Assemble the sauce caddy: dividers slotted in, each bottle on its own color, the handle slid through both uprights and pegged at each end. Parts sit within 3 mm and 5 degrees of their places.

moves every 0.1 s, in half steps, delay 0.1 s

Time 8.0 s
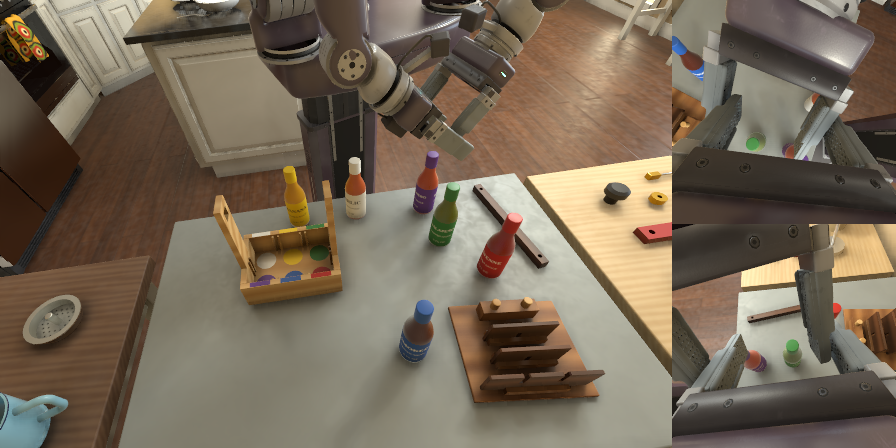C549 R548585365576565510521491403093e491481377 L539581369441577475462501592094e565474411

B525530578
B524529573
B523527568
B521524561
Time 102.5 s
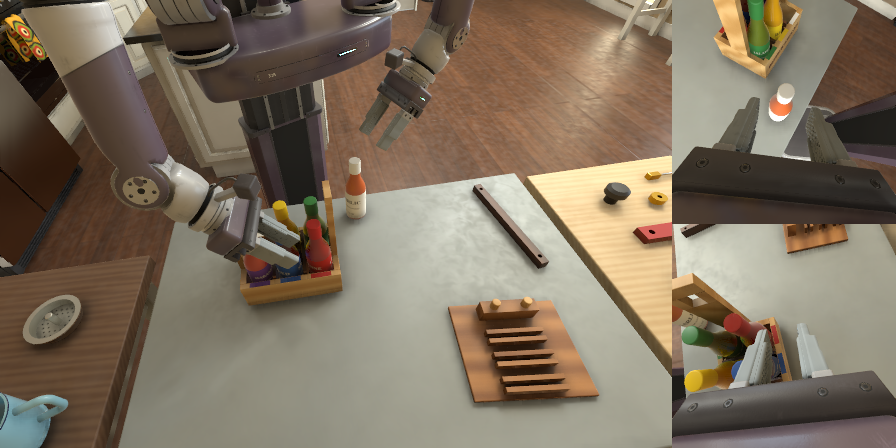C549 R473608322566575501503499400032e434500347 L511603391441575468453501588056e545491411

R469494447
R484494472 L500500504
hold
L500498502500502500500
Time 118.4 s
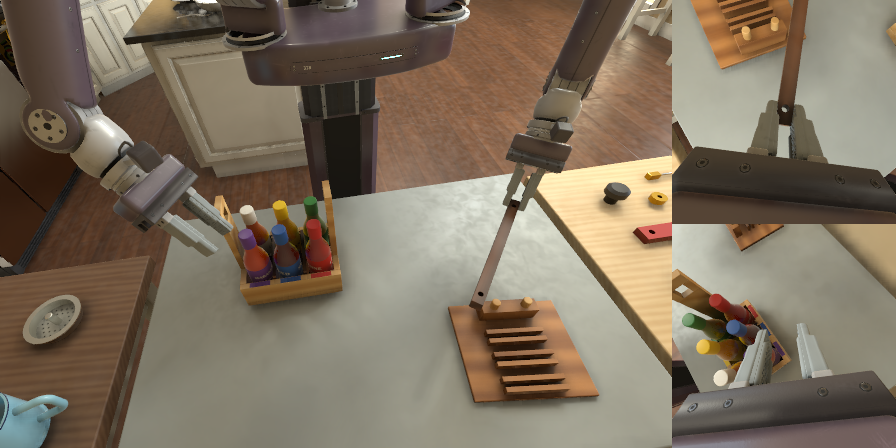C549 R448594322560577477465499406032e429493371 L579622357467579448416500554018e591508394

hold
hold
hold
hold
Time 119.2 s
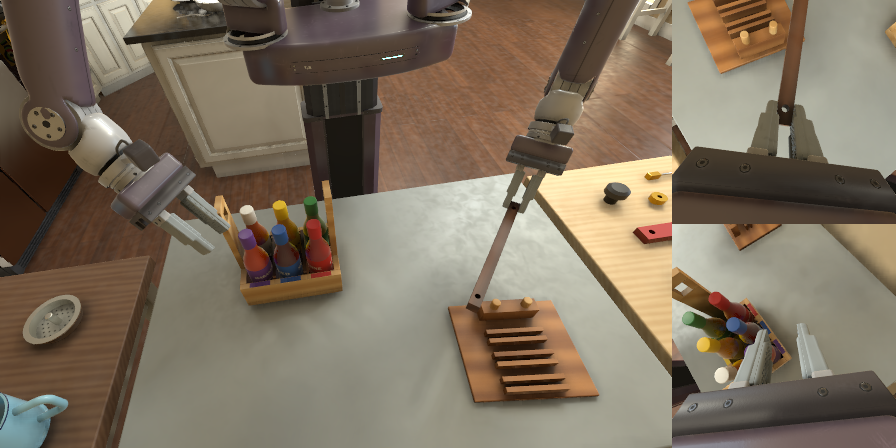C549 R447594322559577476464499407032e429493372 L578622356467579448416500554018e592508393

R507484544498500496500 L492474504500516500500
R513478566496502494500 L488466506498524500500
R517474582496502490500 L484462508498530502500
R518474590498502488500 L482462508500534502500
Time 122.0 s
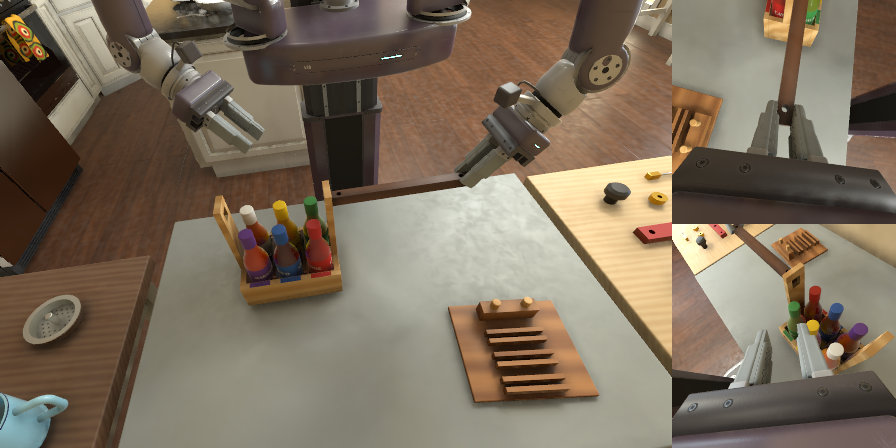C549 R457585370572562469461499408032e424481398 L550602358439579491486501599018e575492384

L480498500
L458498497
L438498493
L426500491498500502500
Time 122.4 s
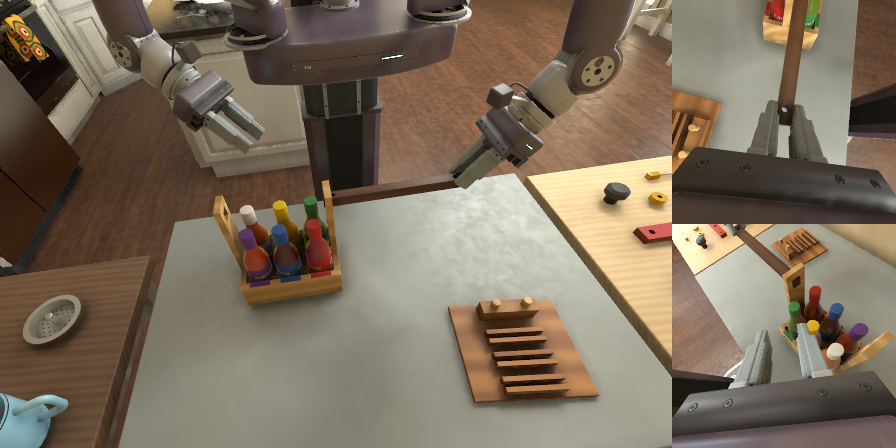C549 R457585370572562469461499408032e424481398 L546602357439579491486500599018e572491383

L422500491
L420498493
L422496493
L422496493
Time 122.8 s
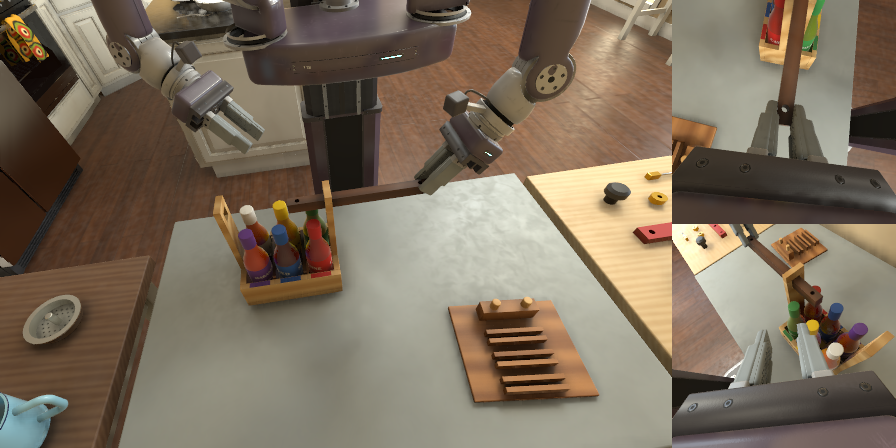C549 R457585370572562469461499408032e425481398 L529602354439579491486501599018e560491381

L422498491
L424498491
L436496493
L452496497
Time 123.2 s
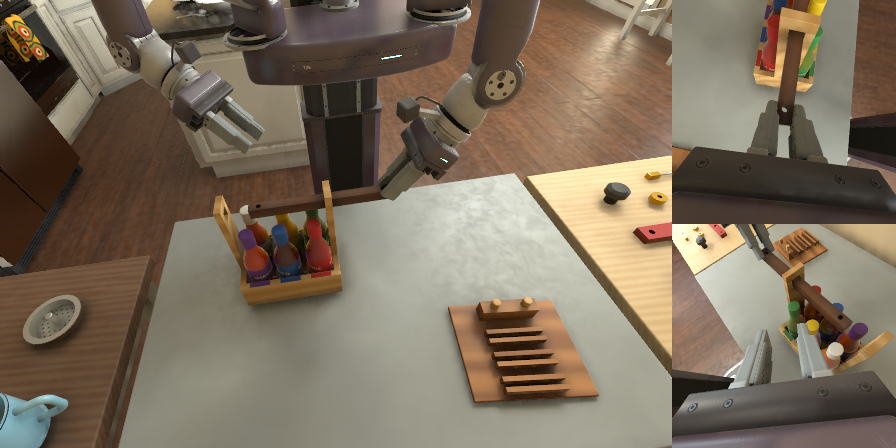C549 R457585370572562469461499408032e425481398 L515602352439579491486501599018e548492380

L476498498
L494498500
hold
hold
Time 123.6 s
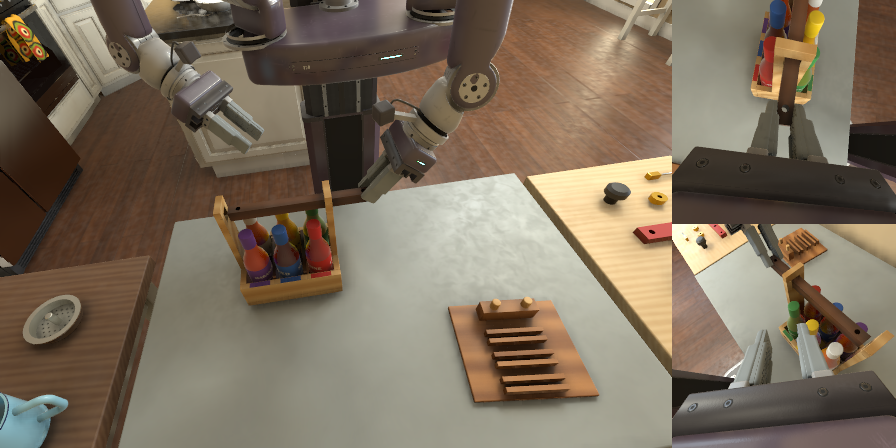C549 R456585370572562469461499408032e424481398 L506602351439578491486501599018e544492380

L498498502
L492498502
L490498502
L490498502
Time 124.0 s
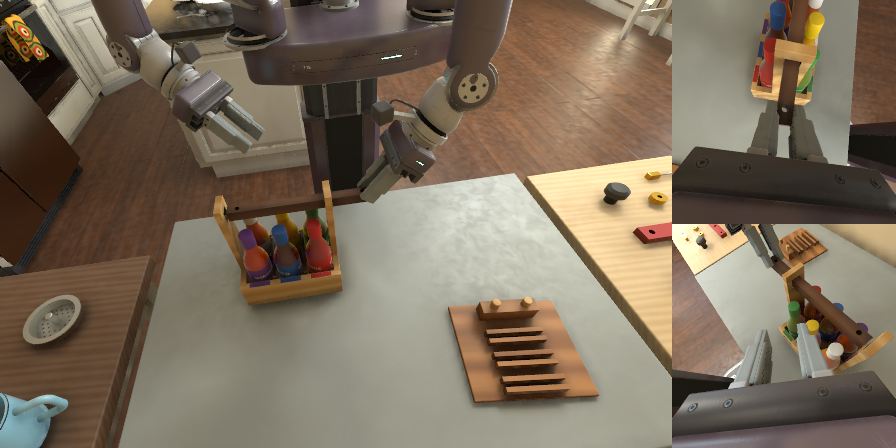C549 R457585370572562469461499408032e424481398 L505602351439578491486501599018e543492380

hold
hold
hold
L482498500
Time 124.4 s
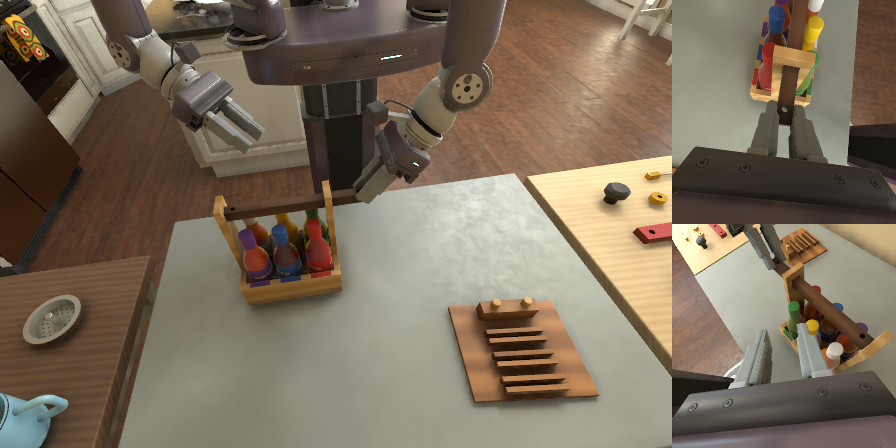C549 R457585370572562469461499408032e424481398 L504602351439578491486501599018e542492380

L464498497
L456498497
L460496497
L476496498
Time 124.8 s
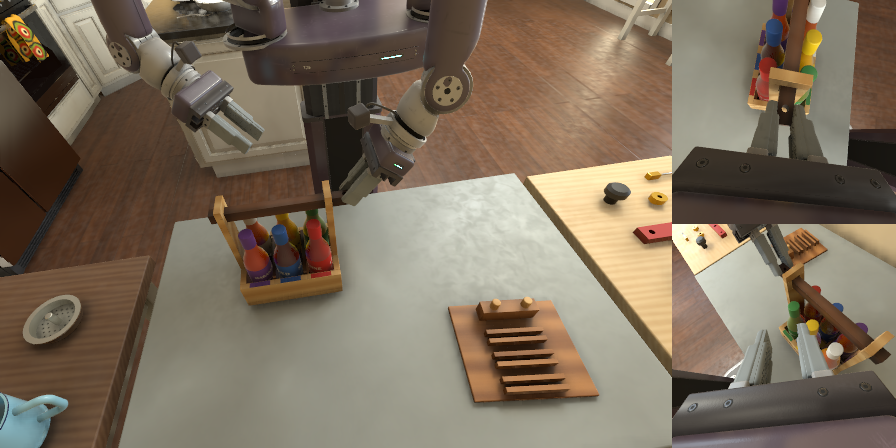C549 R457585370572562469461499408032e425481398 L496602350439579491486501599018e538493380

L494498502500500500514
hold
hold
hold
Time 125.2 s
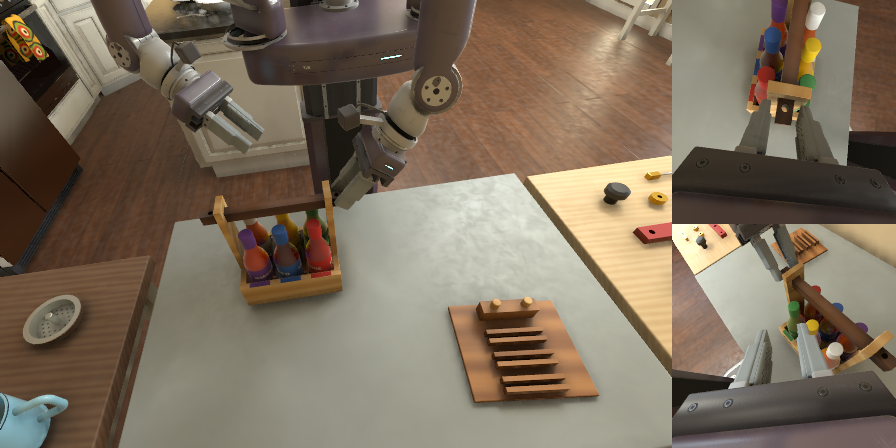C549 R457585370572562469461499408032e424481398 L494602350439579491486501599032e535493380

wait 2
R488500510502500506500 L514480504
R472500520504500512500 L530464503
R457500535506500518500 L544464499500494500500
R445502547508500522500 L554476491500488500504
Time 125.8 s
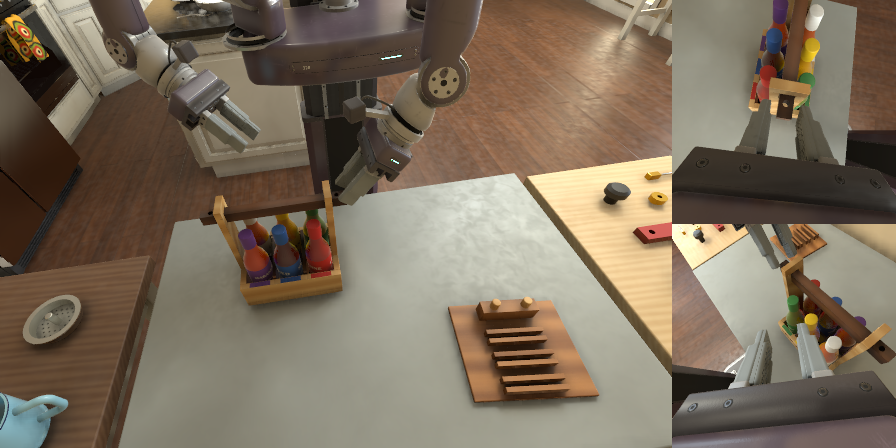C549 R454585371570564470461499408032e424480399 L496599350439579491486501599032e538490382

R439504553508500520500 L570494473500480500500
R441504551506500516500 L583510459500472498500
R453502541506500510500 L587522451500466498500
R466500529 L585528449502464498500
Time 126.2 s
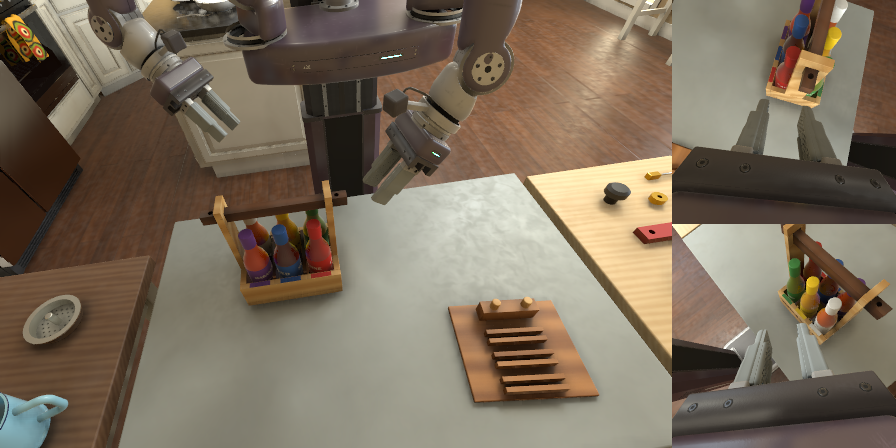C549 R441586382560575473460498408032e422476407 L511597345441579482473501596036e547488382

R484500516502498502500 L583532451502462498500
L579534453500462496500
L577536453500462496500
L577538453500462496500
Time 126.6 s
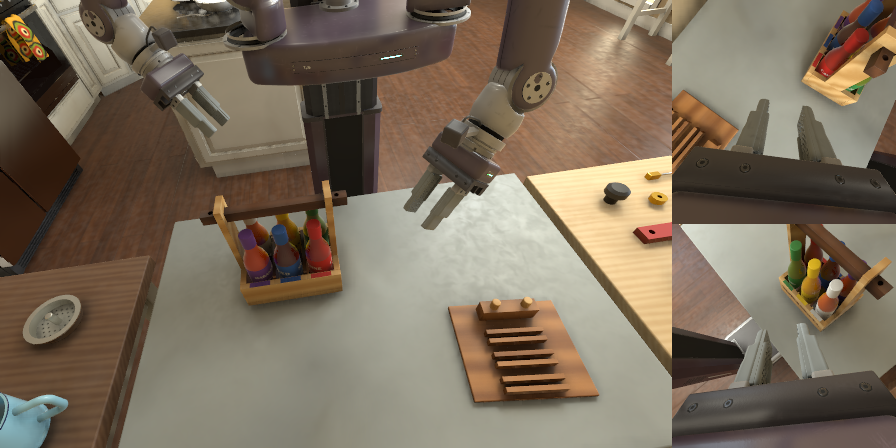C549 R436586385559577474461499408032e420476410 L528603334448580469448500586036e556494379

R500498502 L575538455500462498500
L575542455500462498500
L577548453502462498500
L575552453502464498500
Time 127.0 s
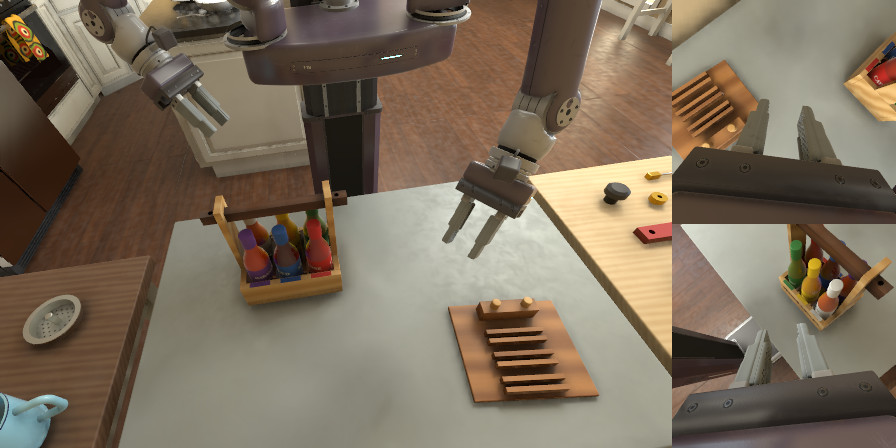C549 R436586385559577474461499408032e420476409 L544612324459580457427500569036e562502376

L571558455500466498500
L563560461500470496500
L540554477500480498500
L520546490500488498500
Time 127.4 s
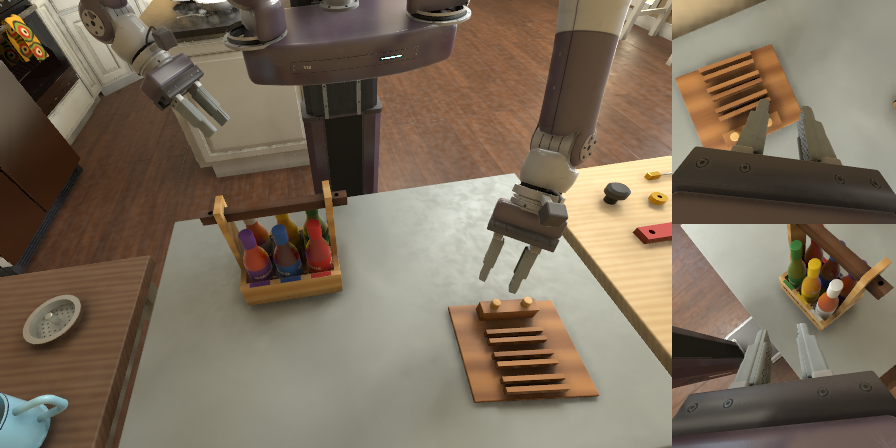C549 R437586385559577474461499408032e420476409 L559624314471581450413500550036e568514372

L506528498
hold
L500498502
hold
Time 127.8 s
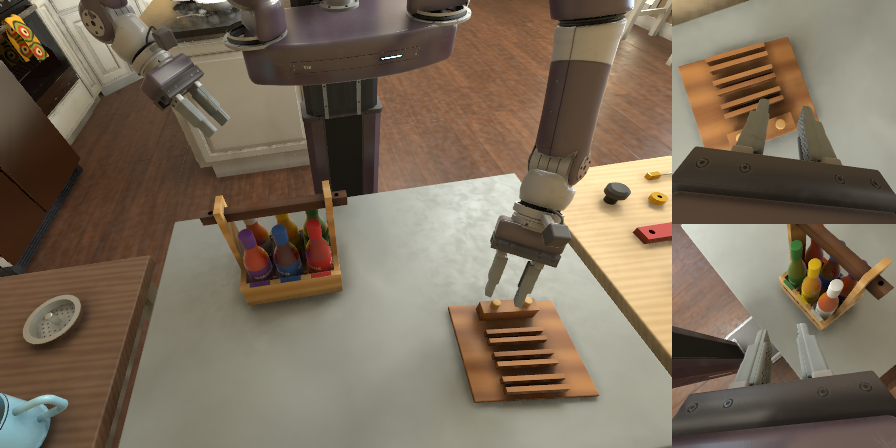C549 R436586385559577475461499408032e420476410 L562630313474582449411500545036e569521371

L500502502
L500520502
L500540502
L500548502
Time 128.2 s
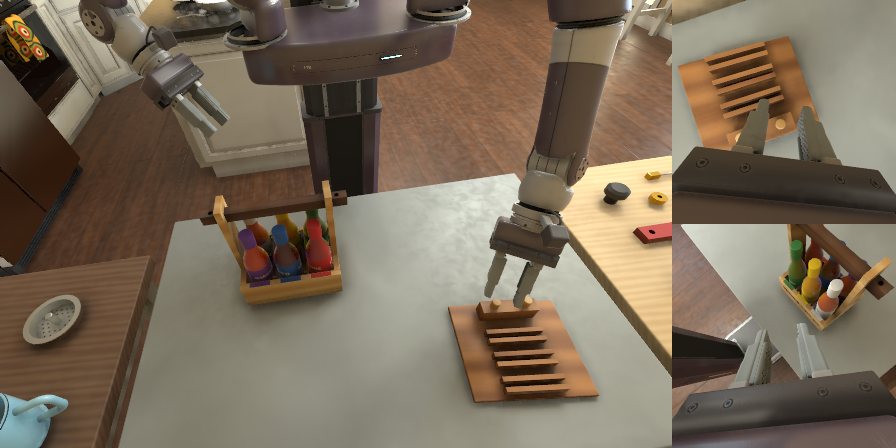C549 R436586385559577475461499408032e420476409 L562632313474582448411500545036e569522371

L500542502
L500524502
L500508504
hold
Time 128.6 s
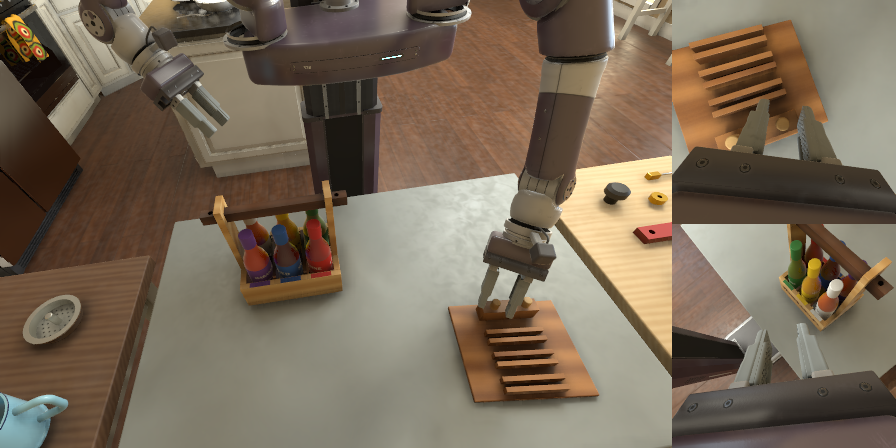C549 R437586385559577475461499408032e420476409 L562641313474582449411500545036e569530370

L500498502
hold
L500498502500500500464
hold
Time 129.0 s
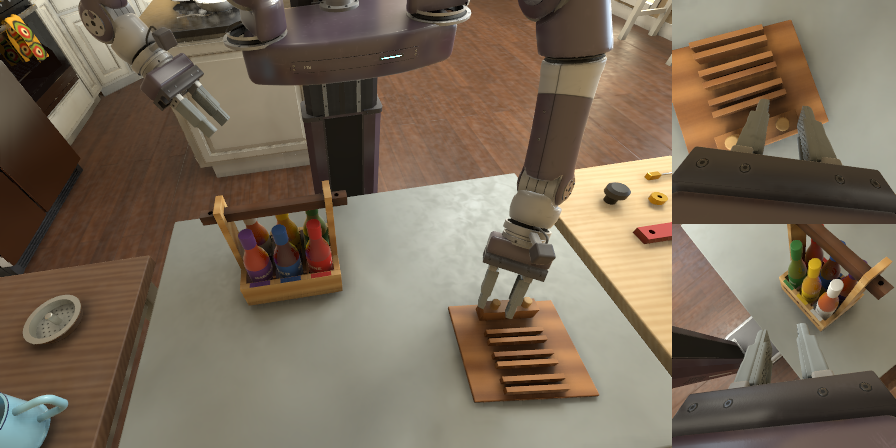C549 R436586385559577475461499408032e420476409 L562641313474582448411501545036e569531370

hold
hold
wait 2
L500480502
L500462502
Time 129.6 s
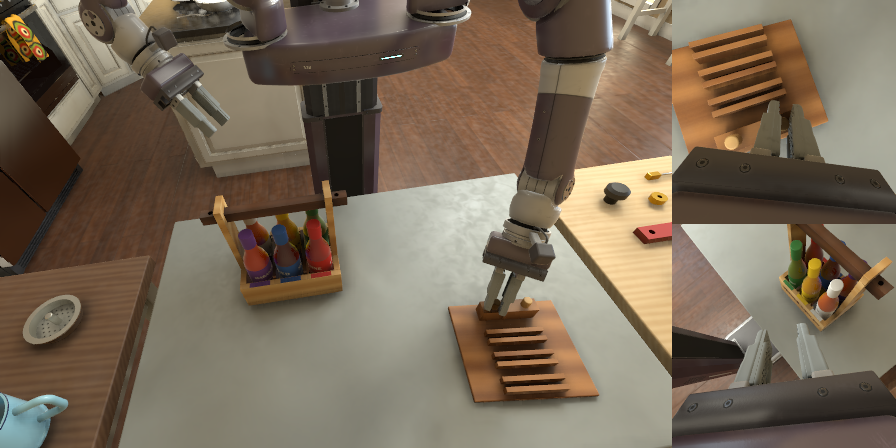C549 R436586385559577475461499408032e420476409 L562641313474582448411501545014e569531370

L498450502
L492446504500502500500
L468444509500506500500
Re502500500 L442442513500512500500e468442499
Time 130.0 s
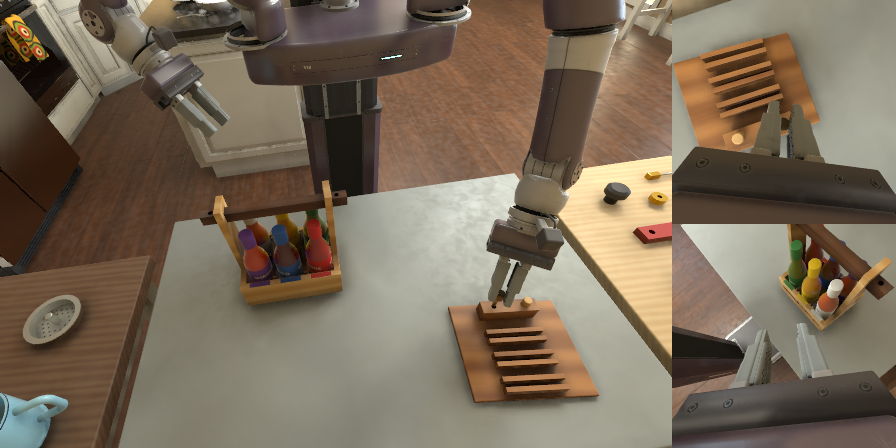C549 R437586385559577475461499408032e420476409 L561632313475582448411501545014e568522371

L420442519500516502500
L404444522500520502500
L398448524502522500500
L396448526500524500500
